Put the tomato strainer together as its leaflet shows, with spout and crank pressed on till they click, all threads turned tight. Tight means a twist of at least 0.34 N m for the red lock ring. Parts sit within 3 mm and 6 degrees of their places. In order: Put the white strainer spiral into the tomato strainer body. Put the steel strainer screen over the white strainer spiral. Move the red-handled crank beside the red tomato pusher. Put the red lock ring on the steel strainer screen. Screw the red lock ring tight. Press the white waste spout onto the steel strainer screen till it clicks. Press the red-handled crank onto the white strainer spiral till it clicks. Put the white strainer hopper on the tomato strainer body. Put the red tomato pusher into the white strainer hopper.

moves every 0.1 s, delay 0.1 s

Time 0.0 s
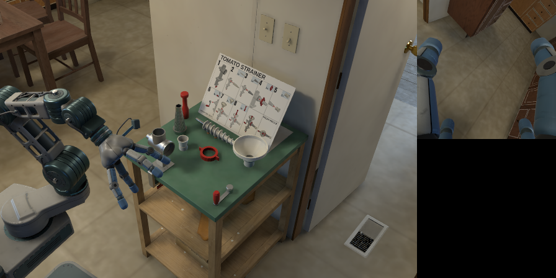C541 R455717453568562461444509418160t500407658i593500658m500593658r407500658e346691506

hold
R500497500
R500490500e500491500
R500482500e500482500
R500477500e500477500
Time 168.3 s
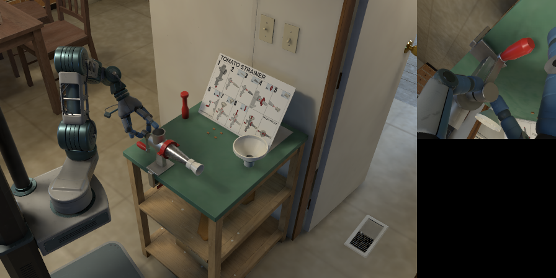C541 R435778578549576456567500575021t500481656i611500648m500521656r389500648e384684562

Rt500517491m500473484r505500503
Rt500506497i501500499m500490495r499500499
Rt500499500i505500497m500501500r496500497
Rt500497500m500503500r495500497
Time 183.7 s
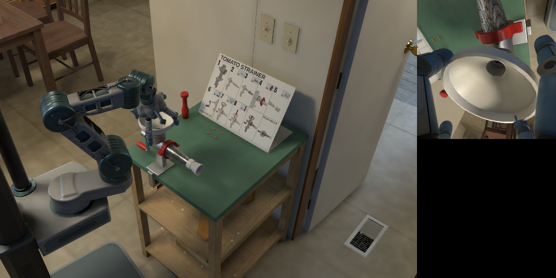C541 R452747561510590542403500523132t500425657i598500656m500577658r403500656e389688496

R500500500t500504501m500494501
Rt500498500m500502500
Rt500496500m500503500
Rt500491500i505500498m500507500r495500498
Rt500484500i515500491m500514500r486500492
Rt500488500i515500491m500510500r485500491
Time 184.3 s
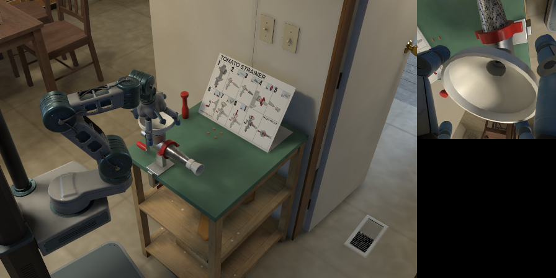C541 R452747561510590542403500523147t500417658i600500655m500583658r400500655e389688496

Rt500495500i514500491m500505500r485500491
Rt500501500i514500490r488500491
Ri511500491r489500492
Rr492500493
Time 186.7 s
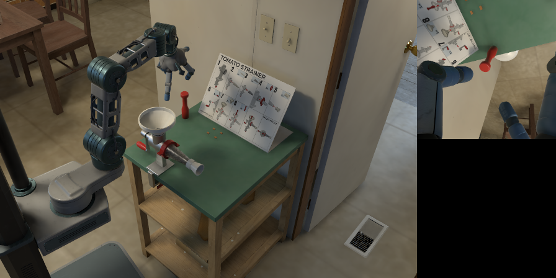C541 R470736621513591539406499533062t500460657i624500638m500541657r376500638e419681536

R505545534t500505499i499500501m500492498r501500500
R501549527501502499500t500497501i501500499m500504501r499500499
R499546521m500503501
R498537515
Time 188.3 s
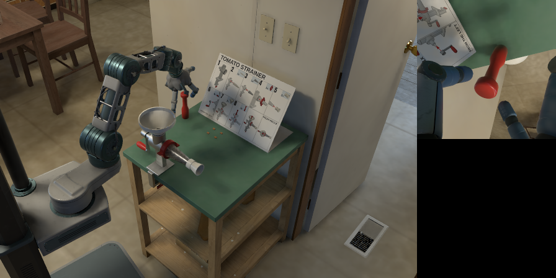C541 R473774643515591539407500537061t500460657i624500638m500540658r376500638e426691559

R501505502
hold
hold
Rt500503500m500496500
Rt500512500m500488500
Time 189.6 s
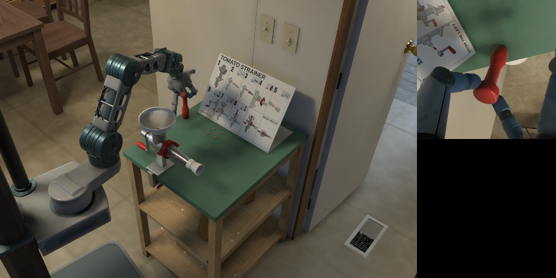C541 R473776644515591539407500537030t500476656i620500642m500525657r381500642e427693560

R500499500i493500505r507500505
R500489500i493500505r507500505
R500477500i493500505r507500505
R500471500i493500505r507500505
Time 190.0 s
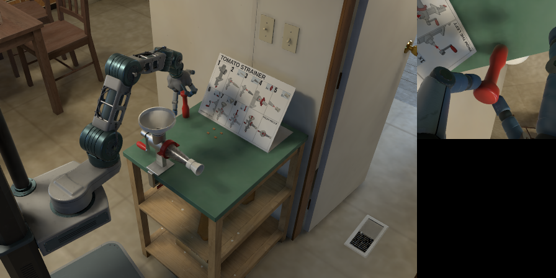C541 R473773644515591539407500537029t500476656i612500647m500525657r389500648e427692560

R500472500i493500504m500457469r507500504
R500481500i493500504
R500492500i493500504
R500499500i493500504r504500502
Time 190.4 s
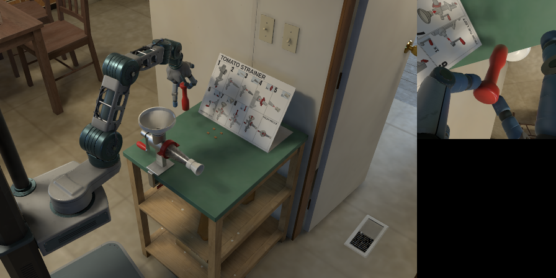C541 R473763643515591539407500537029t500476656i604500652m500525657r397500653e426691558

Ri494500503r505500502
R500499499
R498493494
R496484487500502500500
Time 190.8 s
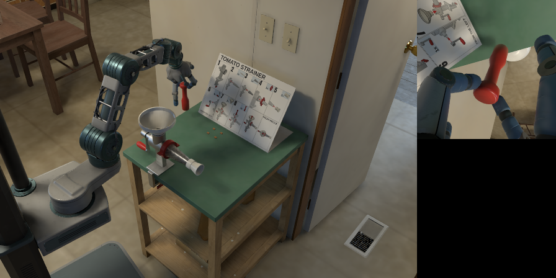C541 R473763643515591539407500537029t500476656i598500656m500525657r401500655e426690558

R492471478500504500500
R490462471500506500500
R489459466500506500500
R489459463500506500500
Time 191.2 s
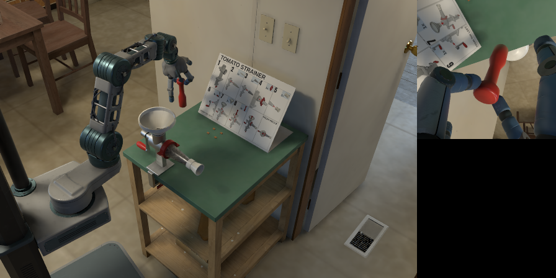C541 R470750633518590539410500543029t500476656i597500656m500525657r402500655e420685549

R490460461500506501500
R490461459500506501500
R491463458499506501500
R491464457499505501500
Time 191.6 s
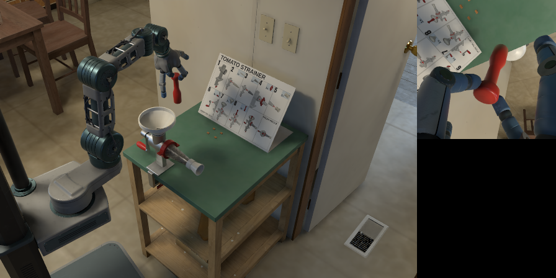C541 R465734617521590538414499551029t500476656i597500656m500524657r402500655e412680534

R492466456499505501500
R492467454500505501500
R491468454500505501500
R491470453499505501500
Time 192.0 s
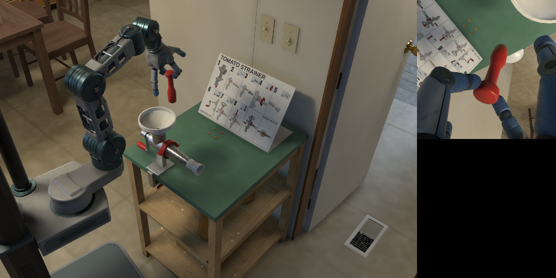C541 R462719598524590537418498557029t500476656i597500656m500524657r402500655e405680521

R489473452499506501500
R487476450500506501500
R485483450500507501500
R484492451499507501500t500526485m500457468r501500501
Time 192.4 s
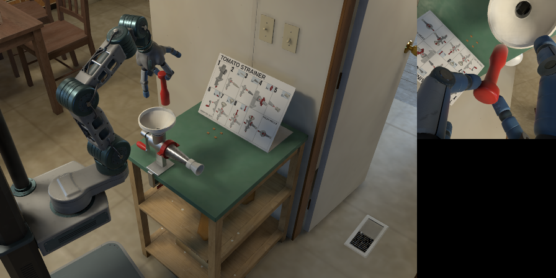C541 R457708577526590535423498564029t500476656i597500656m500524657r402500655e403682505

R485507461499506501500
R490521472499505501500
R495532485
R498537495
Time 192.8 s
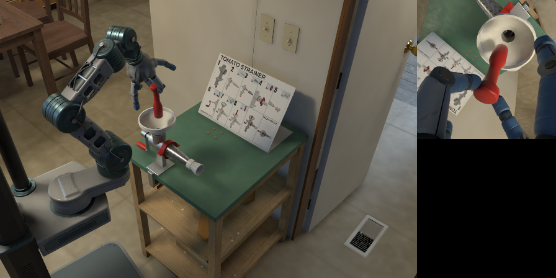C541 R452713562529590532429498570029t500476656i597500656m500524657r403500656e394687493

R499534499500500501500
R500527499
R500516499
hold
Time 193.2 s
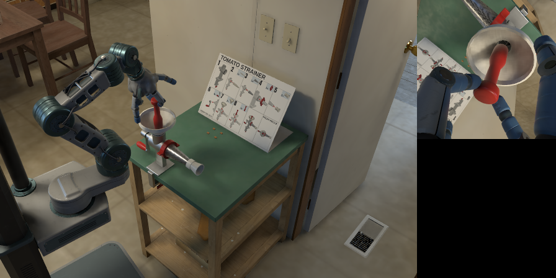C541 R452726561528590532429497570029t500476656i597500656m500524657r403500656e386691494

hold
hold
R500500500
R500502500500501500500
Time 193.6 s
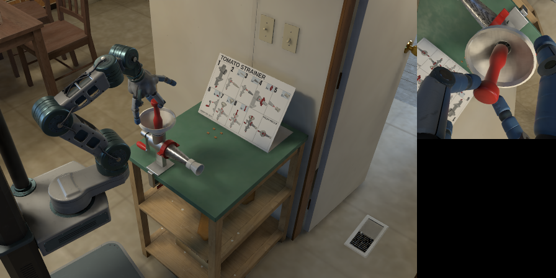C541 R452727561528590532429497570029t500476656i597500656m500524657r403500656e385692494

R500504500500502500500
R499505501500502500500
R499505501
R500505500
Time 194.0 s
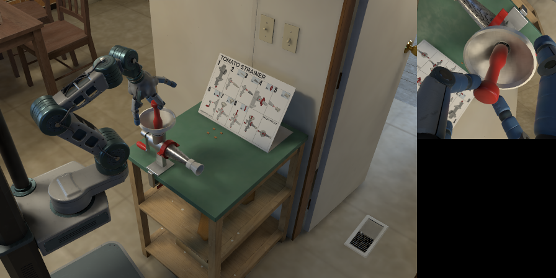C541 R452729562529590532430497572029t500476656i597500656m500524657r403500656e383692496

R500506499
R500506500
R500505500
R500505500
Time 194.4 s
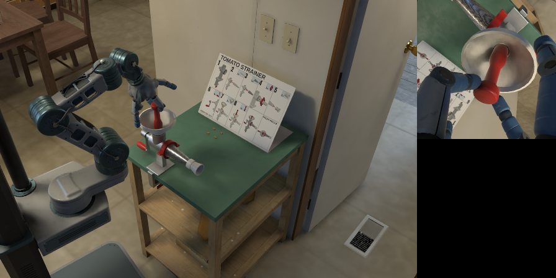C541 R452731562529590532430497572029t500476656i597500656m500524657r403500656e381693497

R500506500t500526486m500456467
R500506500
R500506500
R500505500
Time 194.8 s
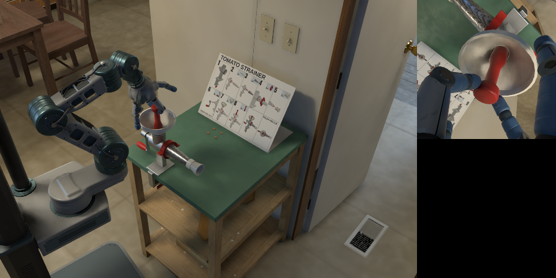C541 R452734562529591531430497572029t500476656i597500656m500524657r403500656e380693497

R500505500
R500506500501500499500
R500506500
R500505500
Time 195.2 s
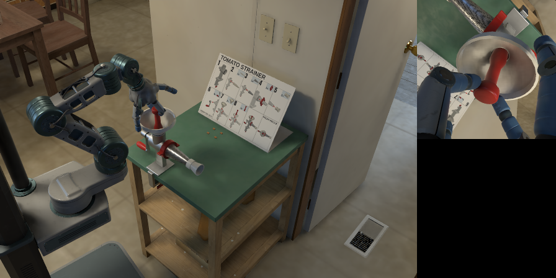C541 R452736562529590532430497572029t500476656i597500656m500524657r403500656e378694498

R500505500
R500506500
R500505500501500500500
R500503500
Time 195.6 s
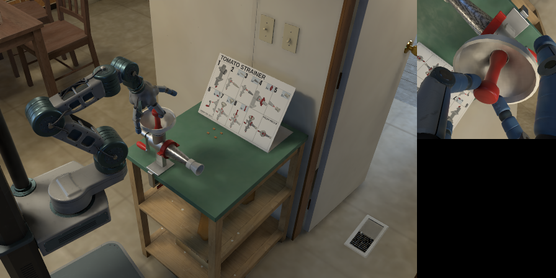C541 R452739562529590532430497572029t500476656i597500656m500524657r403500656e377695498

hold
hold
Rt500521490m500463475
Rt500508497m500484493
Rt500499500m500501500
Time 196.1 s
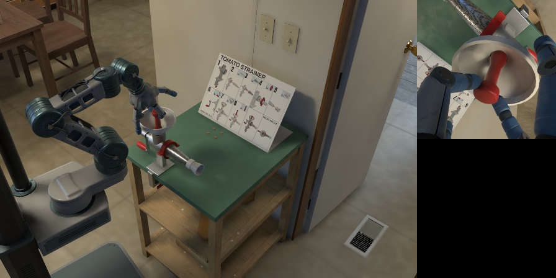C541 R452739562529590533430496572029t500476656i597500656m500524657r403500656e377695497

Rt500497500m500503500
Rt500496500m500505500
Rt500487500i512500493m500513499r488500493
Rt500487500i515500492r483500490
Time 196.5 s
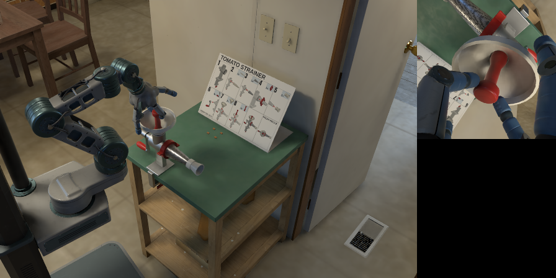C541 R452739562529590533430496572036t500472657i597500656m500528658r403500656e377695497

Rt500493501i515500491m500508500r482500489
Ri514500490r484500488
Ri512500490r489500491
Ri510500492r492500493
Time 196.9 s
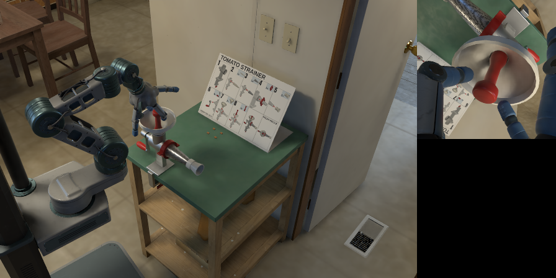C541 R452739562529590533430496572058t500462657i613500647m500538657r384500645e377695497

hold
hold
R497492497t500489500i502500499m500510500
R494482494t500486500m500513500
